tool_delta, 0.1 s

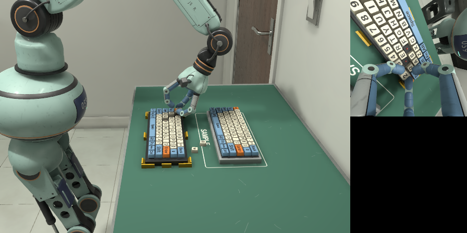R -1 488 1060, -51 86 -1, -47 -27 84, 19, tips 0 -18 132, 14 8 132, -15 9 133. Base. Camera 540, 0 43 90, 100 0 0

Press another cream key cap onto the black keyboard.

R500499500501501500499t500500500i500500500m501499499 B500500500
